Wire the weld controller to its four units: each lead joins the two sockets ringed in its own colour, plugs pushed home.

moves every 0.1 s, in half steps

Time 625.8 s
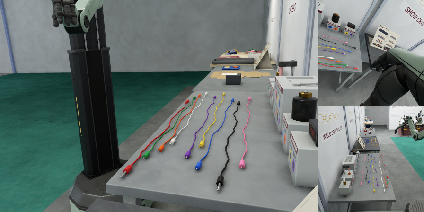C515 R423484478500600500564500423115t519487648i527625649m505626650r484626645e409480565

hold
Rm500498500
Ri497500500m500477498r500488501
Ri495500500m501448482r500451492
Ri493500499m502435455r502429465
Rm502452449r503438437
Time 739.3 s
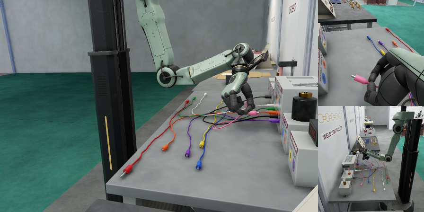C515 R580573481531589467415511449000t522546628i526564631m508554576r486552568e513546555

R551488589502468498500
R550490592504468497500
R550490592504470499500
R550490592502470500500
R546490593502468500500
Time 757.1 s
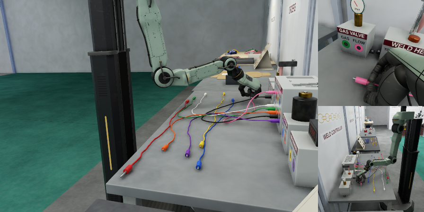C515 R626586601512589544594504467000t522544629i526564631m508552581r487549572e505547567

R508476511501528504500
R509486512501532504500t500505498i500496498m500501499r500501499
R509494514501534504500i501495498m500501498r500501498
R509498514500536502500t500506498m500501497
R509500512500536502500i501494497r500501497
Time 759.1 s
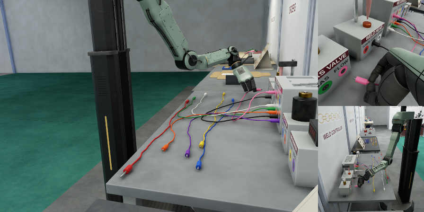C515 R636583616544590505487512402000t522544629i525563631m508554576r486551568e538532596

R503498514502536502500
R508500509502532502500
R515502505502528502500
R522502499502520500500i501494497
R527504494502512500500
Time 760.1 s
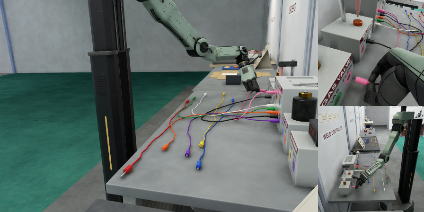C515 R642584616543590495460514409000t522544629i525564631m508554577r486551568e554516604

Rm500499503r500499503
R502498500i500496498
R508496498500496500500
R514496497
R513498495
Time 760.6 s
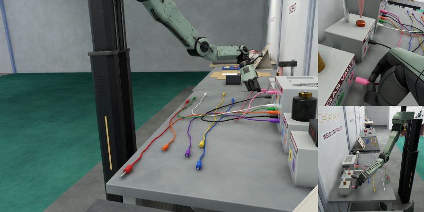C515 R644583616543590495462514408000t522544629i525564631m508553579r486551571e555516604

R513500495
R513500495
R513500495
R513500495t502505498i501495498
R513500495i501494497m500501499r500500499
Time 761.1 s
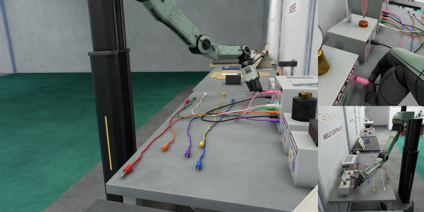C515 R646584615543590495462513408000t521544629i525564631m508553579r486551571e558513605

R515498495t502506497m500501498r500501498
R519496494t502507497i501493496
R522496496m500500498r500501498
R518498496t502508496i502492496
R516496497
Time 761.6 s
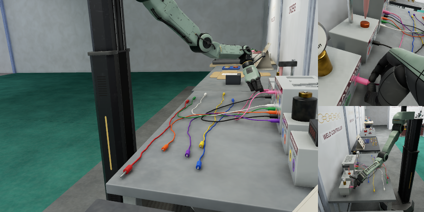C515 R647584615543590495462513408000t521545629i525564631m508554576r486552568e559511605

R514496497
R510498498
R508498498
R507498496
R507498496
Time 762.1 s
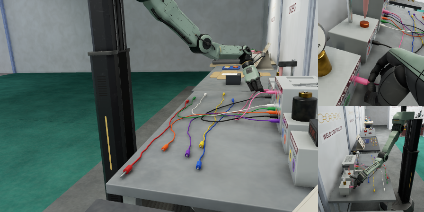C515 R647584615543590495462514409000t522544629i526564631m508554576r486552568e559512605

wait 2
R504498499t501506497i500494496m500500501
R500500500t501500498i500501498m500499505r500498505
Rt501494500i499510499m500500507r500497509
R498500500t501491501i498513500m500498510r500499508
Rt501491501m500499509r500499507
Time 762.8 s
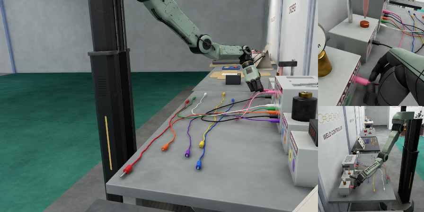C515 R647584615543590495462514409003t522540629i525572630m508553583r486549575e558513604

Rt500496500m500500506r500499504
Rr500499503
hold
hold
R500500502
hold
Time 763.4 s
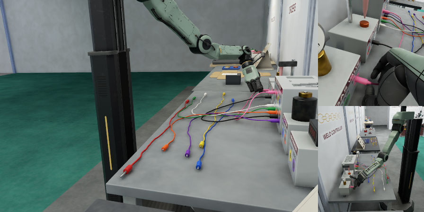C515 R647584615543590495462514408010t522536629i523577631m508553589r486548580e558513605

hold
hold
R490488502500498500500
R482476502500494500500
R475474497500486498500
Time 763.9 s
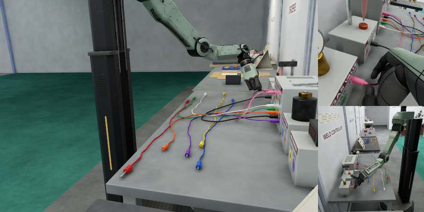C515 R645580616544590497465514407010t522536629i523577631m508553589r486548580e555516604

R472478494498478498500
R471488488498470500500
R472498481498466500500
R472504475498464498500
R472504473498462498500
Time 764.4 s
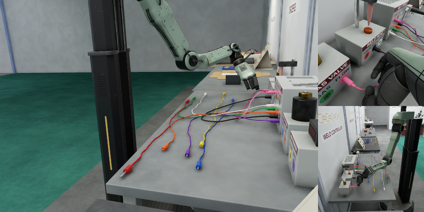C515 R637579612543590509495513401010t522536629i523577631m508553589r486548580e539532594

R468502474498462498500
R466500472500464498500
R463500471500464498500
R461500469500462500500
R461498467500462500500
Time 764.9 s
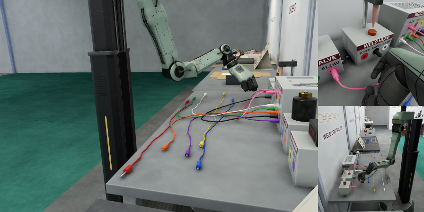C515 R626578604537590524531512406010t522536629i523577631m508553589r486548580e520543580

R461498467500464498500
R461500467500464498500
R461502469500464498500
R463504469500464498500
R465506468500464498500
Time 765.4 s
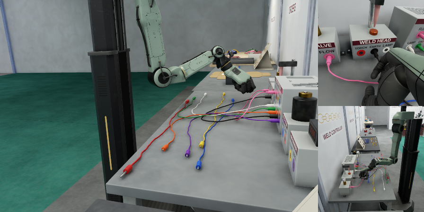C515 R615579596528589535562511422010t522536629i523577631m508553589r486548580e501548569

R467506468499464496500
R467506470499464496500
R467506470500464498500
R467506470500462498500
R467508470500462498500
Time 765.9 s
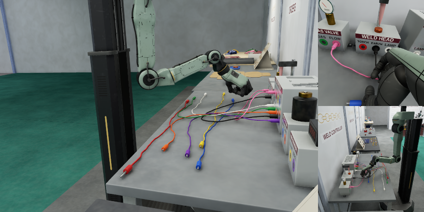C515 R606580588516589543585509449010t522536629i523577631m508553589r486548580e487548564

R468508472500464498500
R468508474500466498500
R471508479501466496500
R478514490499474494500
R488516500498486492500
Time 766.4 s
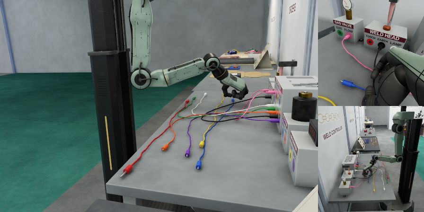C515 R598583584507589545597505475010t522536629i523577631m508553589r486548580e479548565

R495512503499494494500
hold
hold
R505502513501500504500
R508504529501500506500
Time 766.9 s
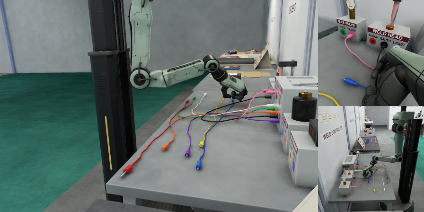C515 R598584586507589546597505477010t522536629i523577631m508553589r486548580e478547565

R513510544502500510500
R513518551502500510500
R509524535501500506500
R503530516501500504500
R501526504
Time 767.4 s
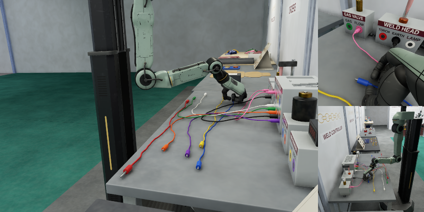C515 R600591595501589547597511477010t522536629i523577631m508553589r486549580e484548564

R500520500
R500512498
hold
hold
Rt500504500i500497500
Rt500505500i501495500
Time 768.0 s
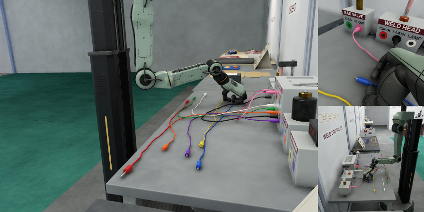C515 R600592595502589546597510477009t522536629i523576630m508553589r486548579e484548564

R498506500
Ri501495500
Ri500495500
Rt500501500
Rt500503500i500495500
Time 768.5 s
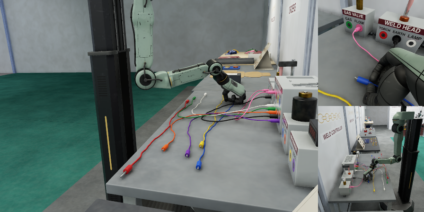C515 R600592595502589546597510477000t522541629i524568630m508553589r486548579e484548564

Rt500504500i501495500
Rt500504500
Rt500502499i500498499
Rt500504498i500496498m500500497r500500498
Rt500504498m500499496r500500496
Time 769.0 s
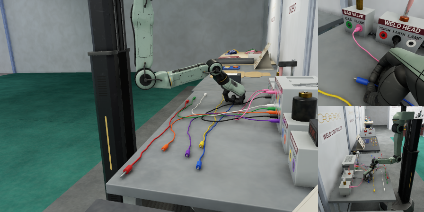C515 R600592595502589546597510477000t522544629i525565631m508553589r486548579e484548564

R498500498
R498490498502502502500t501505498i501496498m500500496r500500496
R496474493500506502500i501495498m500500496r500500497
R496456482500510502500t501506497i501495497m500500496r500500497
R497450466500518502500t501507497i501494497m500500496r500501497
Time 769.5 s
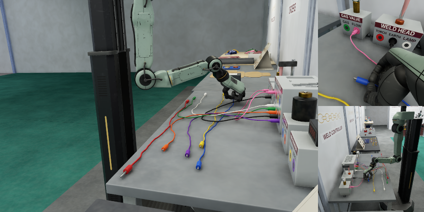C515 R600588593502589546596511474000t522544629i525564631m508552583r486549574e483548564

R495452448499528504500
R491458438497534505500m500500496r500501497
R490466433497536505500
R489472429497536505500i501494497m500501497r500501497
R488474425499538504500
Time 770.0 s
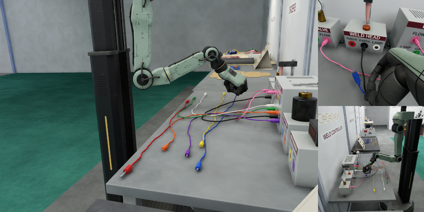C515 R598576576513590542582514445000t523547628i525562630m509552577r486550570e481548565

R486474423499538504500t500505498m500502499r500501498
R486474423499538504500r500501498
R486474421498536502500r500501499
R485476419498536502500i501495498
R485478419500538500500
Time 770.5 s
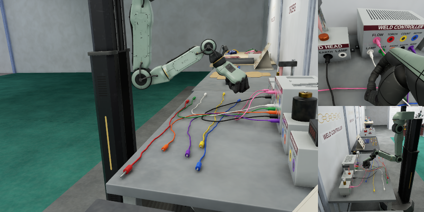C515 R595569554525590536558516420000t522548628i525562630m509554576r486552567e481548566

R485480417500538500500t500503499i500497499m500500498r500501499
R485482417498538500500t500501499i500499499m500500501r500500501
R485484417498538500500m500499503r500499503
R485488417498536500500m500499505r500498504
R487490417498536498500m500499504r500498504
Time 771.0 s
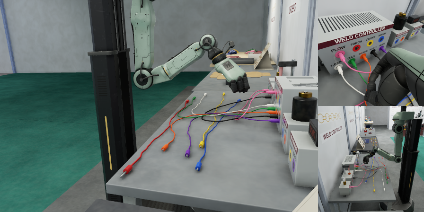C515 R591564531536590525526516405000t522547628i525562630m509553578r486551570e484548567

R492494420498538498500m500499503
R494498422498538500500
R496502423498538500500r500500501
R499504425498538500500m500500501
R503506426498538500500i500499499
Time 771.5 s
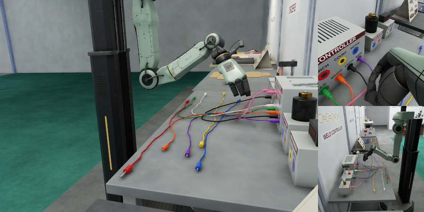C515 R589563509544589510492516402000t522547628i525562630m509552581r486550573e493548564

R508510429498538500500
R517514433498536500500t500501499
R528516439498530502500
R533516452498522502500
R532512469498512500500
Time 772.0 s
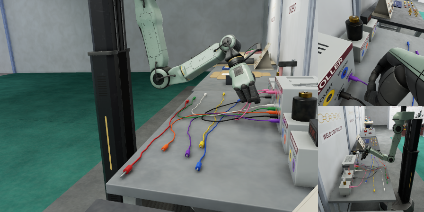C515 R595567491544590497463515408000t522547628i525563630m509552582r486550573e506547557

R523508485
hold
hold
R500500500500502500500
hold
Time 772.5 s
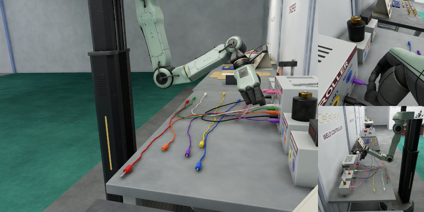C515 R598568489544590495461514409000t522547628i525563630m509552582r486550573e509546556

hold
Ri500499500m499500501r500500501
Rt500496501i499506501m499500503r500499503
Rt500490502i499512501r500499506
Rt500489502i498514500m500500503r500499506
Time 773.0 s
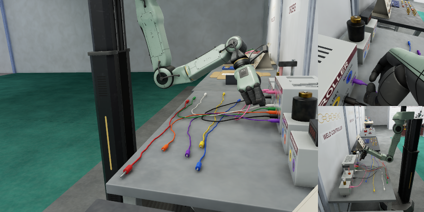C515 R598568489544590495461515409001t522541629i524571631m508552584r486549577e509546556

Rt500492500m500500503
hold
Ri500501500m500500503
Rm500500503
R496498511500496500500
R492496528498490502500
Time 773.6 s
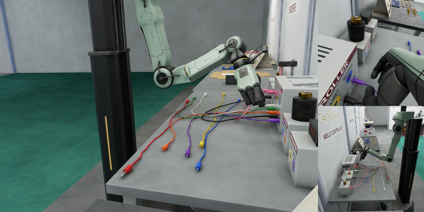C515 R597568490544590496462515409010t522536628i523578630m508552589r486548580e509547556

R488496551498482502500
R487500574498472502500
R486506589497464505500
R491506594497462505500
R496504597498462502500
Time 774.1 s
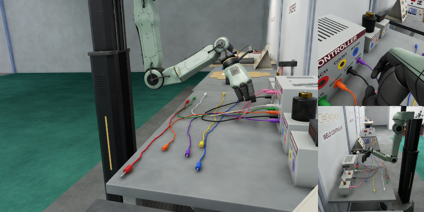C515 R594568510541591504487511401010t522536629i523578630m508552589r486548580e496548563

R502502600498462502500
R505502601496460503500
R507504603496460503500
R507504603498462502500
R509506602498462502500
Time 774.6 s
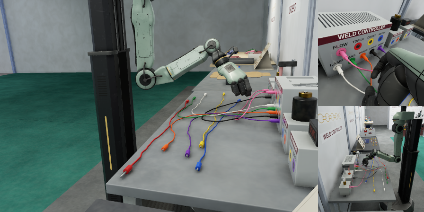C515 R595569539535593514522507403010t522536629i523578630m508552589r486548580e485548565

R509510602498460500500
R507514601498460500500
R504518597498460502500
R503526593498460502500
R502536587498462500500
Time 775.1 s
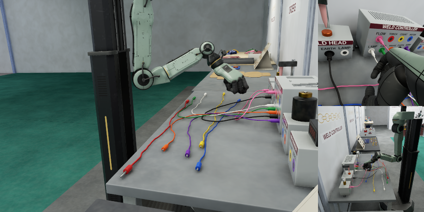C515 R596574566526594522556504417010t522536629i523578630m508552589r486548580e480548563

R500544580498464500500
R501544565502470500500
R505540546505482497500
R507528525505490495500
R504512509
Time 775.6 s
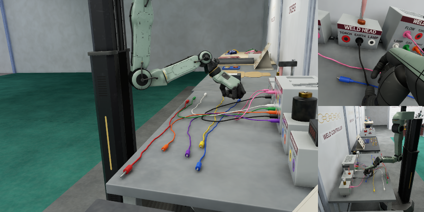C515 R597584582522594528574503432010t522536629i523578630m508552589r486548580e477547561

hold
R500500500
hold
R507502505
R517502515500502500500
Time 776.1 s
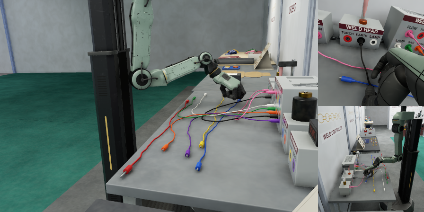C515 R598584583522593528574503432010t522536629i523578630m508552589r486548580e478547561

R530506526500506500500
R538514537502508500500
R536520533502506500500
R521528520500504502500
R508530507
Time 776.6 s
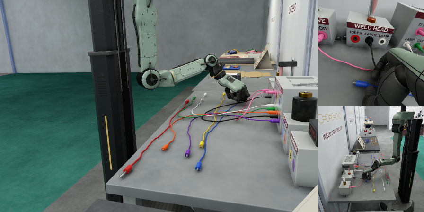C515 R606590590523593527570504429010t522536629i523578630m508552589r486548580e488548563

R500524502
R498516498i500499500
R500508498
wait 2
Rt500501500i500499500
Rt500505500i500496500
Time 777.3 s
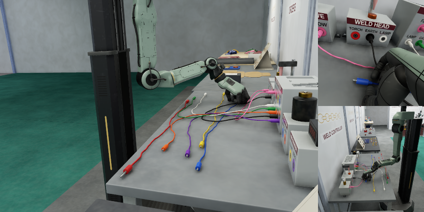C515 R606592590523593527570504429009t522536629i524576630m508552589r486548580e488548563

hold
Ri500496500
Ri500496501
Ri500496501
Rt500501500i500496500
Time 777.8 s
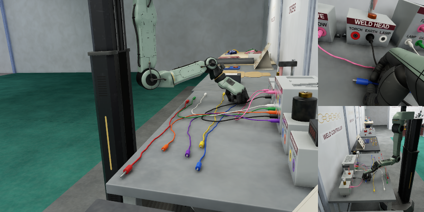C515 R606592589523593528570504429002t522540629i524570631m508552589r486548580e488548563

Rt500503500i501495500
Rt500504500i501495500
Rt500504500i501495500
Rt500504500i500495500
Rt500500499i500499500
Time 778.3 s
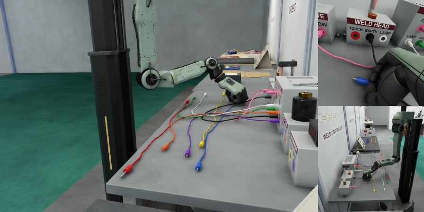C515 R605592590523593528570504429000t522544629i525565631m508552589r486548580e488548563

Rt500503498i500497498m500500498r500500498
Rt501506497i501494496m500500496r500500496
R500500502
R500490500m500500496r500500496
R499478496i501495498m500500496r500500497
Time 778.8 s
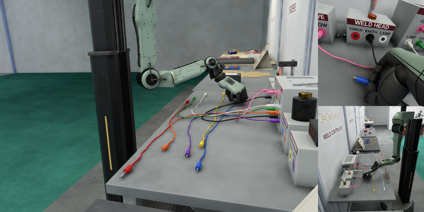C515 R605591589523593528570504429000t522544628i525564630m508552585r486548575e488548563

R498462488500506500500t500503499i500497499m500500496r500500497
R493452475500510500500i500498499m500500496r500501497
R488446451500520500500
R481446426500528500500t501504498i501497498m500501497r500501498
R475450411500532502500i501496498r500501498
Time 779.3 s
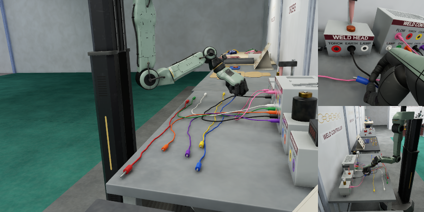C515 R603579579527593524559504419000t522544629i525564630m508553580r486549571e486548563

R474460405500536502500
R476466403500536502500t500504498r500501500
R477470399501536504500m500500501r500500501
R476474397501536504500
R475476399500534502500t500505498
